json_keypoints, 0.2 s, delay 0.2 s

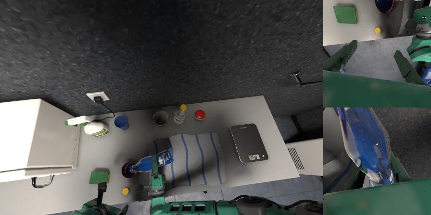R 301 3 125, 97 -25 -2, -1 -11 99, 55. L 184 216 217, 0 0 -100, -59 -81 0, 104. Base. Head -22 68. Camera 253 -21 864, 35 -14 -93, -37 -93 0
{"right": {"points": [184.7, 33.1, 128.1, 301.1, 7.3, 88.3, 300.6, -1.2, 162.4]}, "left": {"points": [183.8, 216.4, 336.9, 147.9, 166.2, 216.8, 220.6, 266.3, 216.9]}, "base": [0.0, 0.0, 0.000], "head": [-0.382, 1.186]}

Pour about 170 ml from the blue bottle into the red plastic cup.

{"right": {"points": [184.7, 33.2, 129.2, 301.1, 6.4, 91.8, 300.6, -0.4, 162.8]}, "left": {"points": [184.0, 216.4, 336.9, 148.1, 166.2, 216.9, 220.7, 266.3, 217.0]}}
